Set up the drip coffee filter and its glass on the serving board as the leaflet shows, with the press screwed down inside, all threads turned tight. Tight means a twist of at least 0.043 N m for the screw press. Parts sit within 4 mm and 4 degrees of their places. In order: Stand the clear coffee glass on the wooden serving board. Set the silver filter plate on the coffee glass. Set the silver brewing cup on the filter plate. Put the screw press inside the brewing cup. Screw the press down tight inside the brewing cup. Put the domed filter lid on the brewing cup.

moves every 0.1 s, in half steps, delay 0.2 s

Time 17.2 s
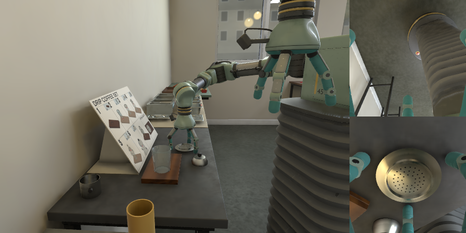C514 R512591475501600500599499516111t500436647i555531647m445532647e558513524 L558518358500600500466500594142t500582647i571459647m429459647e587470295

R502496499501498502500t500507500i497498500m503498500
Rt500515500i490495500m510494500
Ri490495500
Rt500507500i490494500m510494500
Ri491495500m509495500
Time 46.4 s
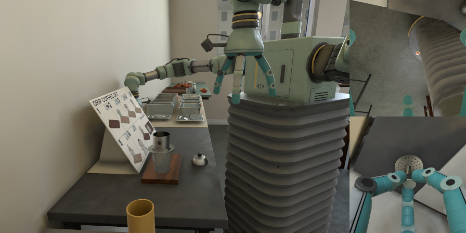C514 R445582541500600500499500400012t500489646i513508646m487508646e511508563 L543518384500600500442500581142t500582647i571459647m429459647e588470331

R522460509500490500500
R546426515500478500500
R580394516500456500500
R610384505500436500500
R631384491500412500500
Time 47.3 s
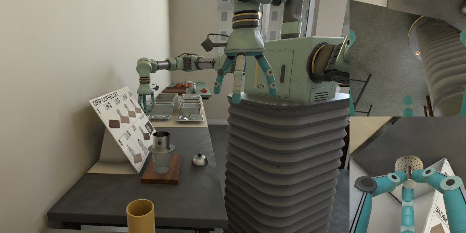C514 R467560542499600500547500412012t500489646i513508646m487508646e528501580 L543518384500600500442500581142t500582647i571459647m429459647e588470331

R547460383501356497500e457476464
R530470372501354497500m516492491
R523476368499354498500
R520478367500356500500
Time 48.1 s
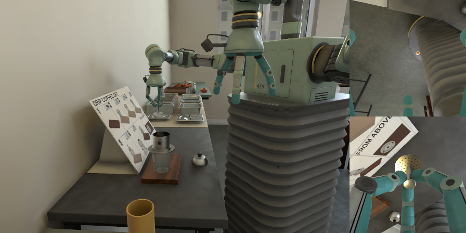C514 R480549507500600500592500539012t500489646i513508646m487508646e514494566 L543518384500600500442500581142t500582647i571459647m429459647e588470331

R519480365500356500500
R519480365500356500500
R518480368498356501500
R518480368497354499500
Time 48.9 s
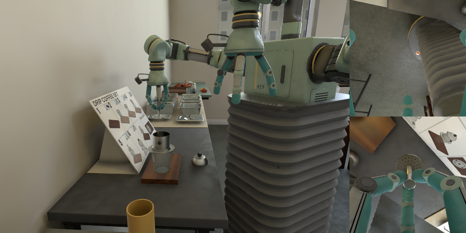C514 R485544467500600501466500594012t500489646i513508646m487508646e497482533 L543518384500600500442500581142t500582647i571459647m429459647e588470331

R520478367498356501500
R518480368498356501500
R519480370500356500500
R517486375500362500500
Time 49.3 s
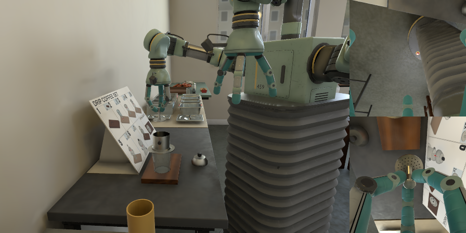C514 R487541447500600501411500545012t500489646i513508646m487508646e494477514 L543519384500600500442500581142t500582647i571459647m429459647e588470331

R515494384500372500500
R514510408497398499500
R511524436498428501500
R507526466498458501500
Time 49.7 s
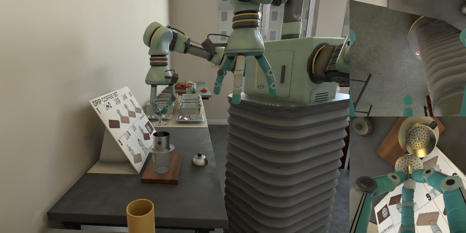C514 R489539428500600501403500476012t500489646i513508646m487508646e495474496 L543519383500600500442500581142t500582647i571459647m429459647e588470331

hold
hold
hold
hold
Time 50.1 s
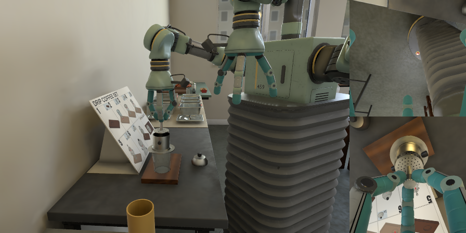C514 R490543421500600500412500453012t500489646i513508646m487508646e495476491 L543519383500600500442500581142t500582647i571459647m429459647e588470331

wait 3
R501498504
Rt500511494i484491490m516493491
hold
R501498504
hold
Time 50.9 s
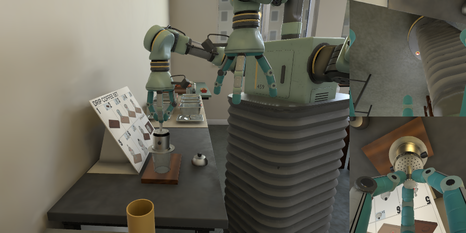C514 R490543421500600500412500453012t500489646i513508646m487508646e495476492 L543519383500600500442500581142t500582647i571459647m429459647e588470331

hold
R501500504
R501504504
R502508506501500497500
R501512504
R501512504
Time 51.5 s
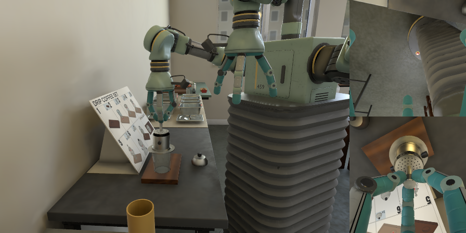C514 R490544422500600500412500453012t500489646i513508646m487508646e495476492 L543519383500600500442500581142t500582647i571459647m429459647e588470331

R501514502500500500500
R501512502
R501512502
R501512504
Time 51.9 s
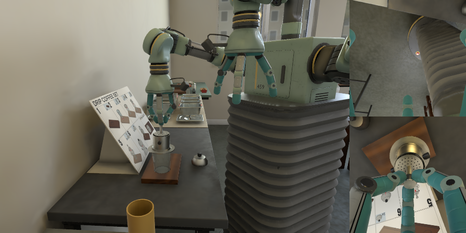C514 R490546422501600500412501453012t500489646i513508646m487508646e494478492 L543519383500600500442500581142t500582647i571459647m429459647e588470331

R503512503
R503514503
R503512501
R503514501
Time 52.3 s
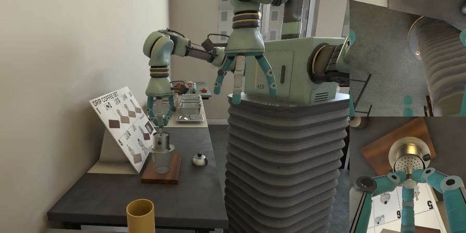C514 R490548422500600500412500453012t500489646i513508646m487508646e494479492 L543519383500600500442500581142t500582647i571459647m429459647e588470331

R501512502i483492490
R503514501
R501512502
R503512501
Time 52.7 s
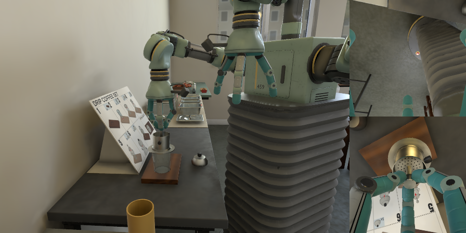C514 R490550422500600500412500453012t500489646i513508646m487508646e494481491 L543519383500600500442500581142t500582647i571459647m429459647e588470331

R503512503
R503512503
R501510504
R501508502
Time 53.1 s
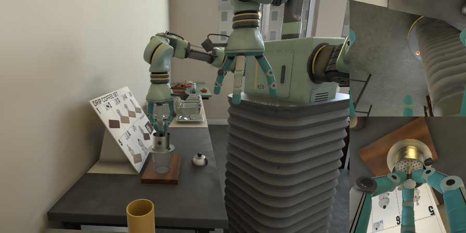C514 R490553422500600500412500452012t500489646i513508646m487508646e493482491 L543519383500600500442500581142t500582647i571459647m429459647e588470331

R501506502
hold
R501498502
hold
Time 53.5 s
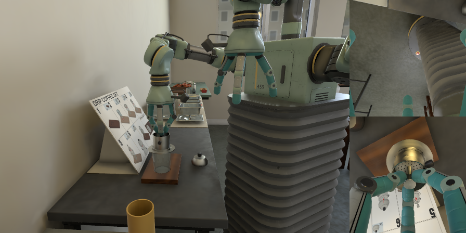C514 R490554422500600500412500453012t500489646i513508646m487508646e493483491 L543518384500600500442500581142t500582647i571459647m429459647e588470331

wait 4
R503500501
R503502501500508500500
R503502501500546500500
R502502499500590500500
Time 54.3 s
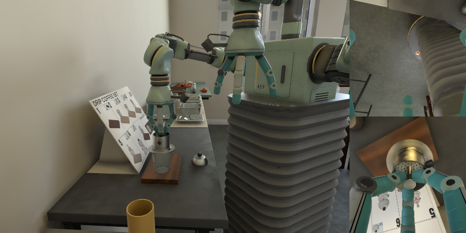C514 R490554422500600500412500453012t500489646i513508646m487508646e493483491 L543519383500600500442500581142t500582647i571459647m429459647e588470331

R502502499500630500500
R501502497500650500500
R501502497501658502500
R501502497501660502500
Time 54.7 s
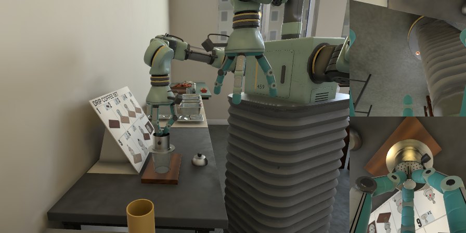C514 R490554422500600500400500504012t500489646i513508646m487508646e493484491 L543518383500600500442500581142t500582647i571459647m429459647e588470331

R501502497500660500500
R499502498500660500500
R498500501500660500500e495532493
R498502501500660500500
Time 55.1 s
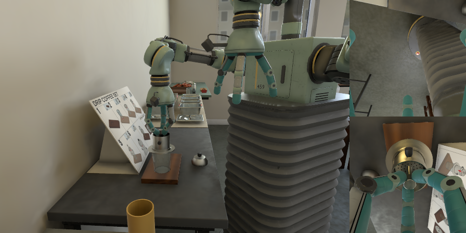C514 R490554421500600500435500576012t500489646i513508646m487508646e492487491 L543519383500600500442500581142t500582647i571459647m429459647e588470331

R499502503500660500500
R499502503500660500500
R499502503502662499500
R499500503502662499500
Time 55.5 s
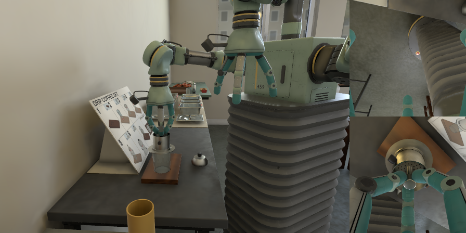C514 R489554421500600500512500599012t500489646i513508646m487508646e492491491 L543519383500600500442500581142t500582647i571459647m429459647e588470331

R499500504502662499500e497540497
R499502504501660502500
R500502506501660502500
R500502506501660502500
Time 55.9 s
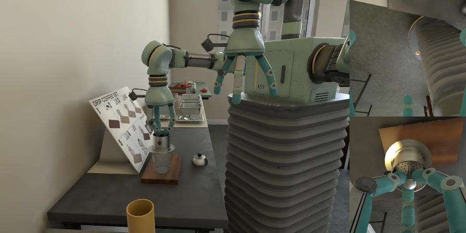C514 R489554421501600501581499558012t500489646i513508646m487508646e491496491 L543518383500600500442500581142t500582647i571459647m429459647e588470331

R502500506500660500500
R502502506500660500500
R504502505500660500500t500510495
R504502505502662499500
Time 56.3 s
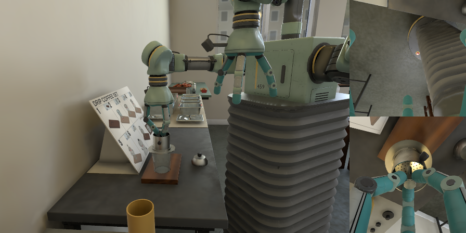C514 R489554421501600500598499480012t500489646i513508646m487508646e491501492 L543518383500600500442500581142t500582647i571459647m429459647e588470331

R504500505502662499500
R506502504502662499500
R505500502501660502500
R505502502501652502500
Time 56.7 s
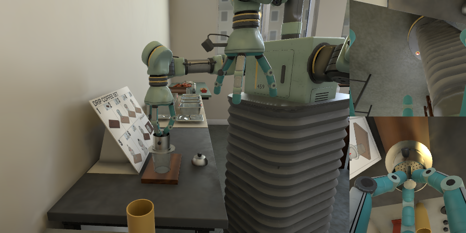C514 R489554422501600500551500414012t500489646i513508646m487508646e491507491 L543519383500600500442500581142t500582647i571459647m429459647e588470331

R505500502500614500500
R503502503500570500500
hold
hold
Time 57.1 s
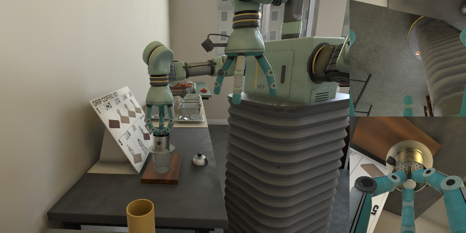C514 R489554422500600500487500401012t500489646i513508646m487508646e491511491 L543519383500600500442500581142t500582647i571459647m429459647e588470331

hold
hold
R502496499t500507497i487494493m513494494
R502492495t500502499i495498498m504498498
R502490495t500499500i501500500m499500500
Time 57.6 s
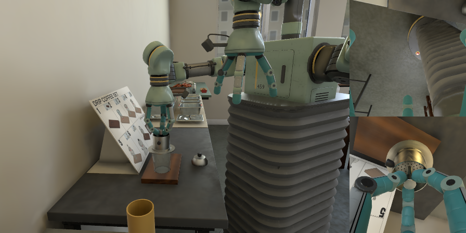C514 R489554422500600500482500402012t500489646i513508646m487508646e491511490 L543518383500600500442500581142t500582647i571459647m429459647e588470331

R501492497500492500500t500498500i502501500m498501500
R502494499498454501500t500497500i502501500m498502500
R503496501498408501500i502501500m498502500
R503496501498370501500
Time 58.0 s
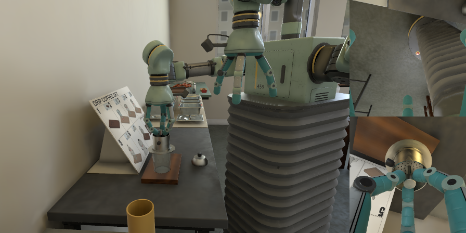C514 R489553421500600500484500401017t500487647i515509646m485509646e491510490 L543519383500600500442500581142t500582647i571459647m429459647e588470331

R501496502500350500500t500497500i500500499m500499500
R501496502500344500500t500496500i500500499
R501496502500342500500i500500501m500499500
R501498504500340500500i501500501
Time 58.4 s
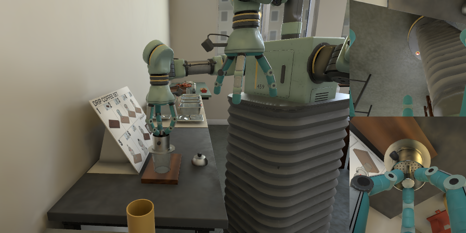C514 R489553421500600500545500411021t500483647i516509646m483510646e491505491 L543518383500600500442500581142t500582647i571459647m429459647e588470331

R501498504500340500500
R501498504500340500500
R503496501500340500500
R503496501500340500500
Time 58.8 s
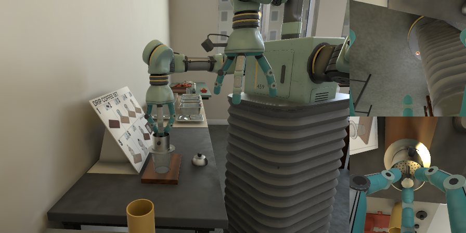C514 R489553421500600500596500473022t500481647i517509647m484509646e491498491 L543519383500600500442500581142t500582647i571459647m429459647e588470331

R503496501500340500500
R503498501500340500500
R503498501500340500500
R501498502500340500500e503480497
